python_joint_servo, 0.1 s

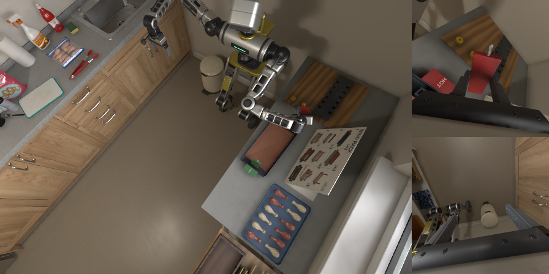R joints 23 115 -16 109 114 -90 11, 308 -458 282, 0 0 -100, 0 -100 0, 110. L joints 64 -7 83 106 -116 -90 -70, 150 500 145, -78 4 -63, -29 86 42, 44. Torso joints 392. Base. Camera 858 397 1281, -21 -26 -94, -58 81 -9
right.servo_j([0.397, 2.001, -0.285, 1.910, 1.989, -1.571, 0.194])
right.gripper.move(0.110)
left.servo_j([1.115, -0.125, 1.456, 1.843, -2.028, -1.565, -1.216])
left.gripper.move(0.044)
torso.move(0.392)
base.move(0.000, 0.000, 0.000)

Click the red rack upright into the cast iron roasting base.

right.servo_j([0.398, 2.001, -0.286, 1.910, 1.989, -1.571, 0.193])
left.servo_j([1.138, -0.220, 1.448, 1.716, -2.178, -1.664, -1.339])
left.gripper.move(0.034)
